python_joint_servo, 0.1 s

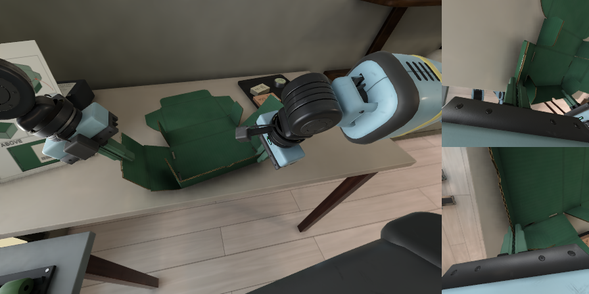R joints 133 55 -95 132 75 -81 -17, 469 -205 48, 32 4 -95, 94 9 32, 2. L joints 140 42 -99 106 109 -64 67, 525 109 93, 5 -42 -91, 10 -90 42, 2. Torso joints 256. Base. Head -17 48. Camera 234 -23 394, 64 -20 -74, -29 -96 0
right.servo_j([2.319, 0.955, -1.661, 2.303, 1.315, -1.416, -0.299])
right.gripper.move(0.002)
left.servo_j([2.444, 0.740, -1.735, 1.854, 1.905, -1.119, 1.165])
left.gripper.move(0.002)
torso.move(0.256)
base.move(0.000, 0.000, 0.000)
head.move(-0.298, 0.839)

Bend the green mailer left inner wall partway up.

right.servo_j([2.318, 0.948, -1.667, 2.298, 1.315, -1.428, -0.297])
right.gripper.move(0.000)
left.servo_j([2.569, 0.492, -1.786, 1.704, 1.936, -1.339, 1.278])
left.gripper.move(0.000)
torso.move(0.257)
head.move(-0.299, 0.837)
